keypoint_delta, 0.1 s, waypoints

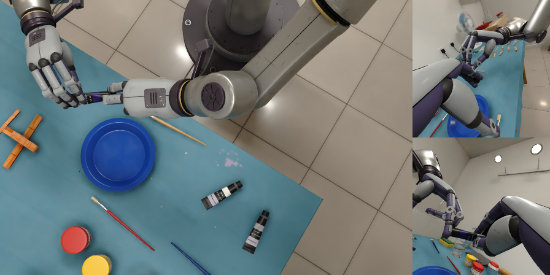R -252 755 210, 40 50 -77, 9 -86 -51, 2, tips 16 39 137, 23 57 138, 6 58 138, -12 58 133. L -133 783 222, -23 95 21, 97 21 9, 96, tips 17 6 137, 28 -112 138, 5 -103 138, -11 -31 88. Camera 1683, 0 99 17, 100 0 0

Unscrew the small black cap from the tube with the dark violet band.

R500500501500496497499504502t506527490i499484493m500495497r501494496 L501502492491494517501496511t500499500i499510502m500491499r500500500
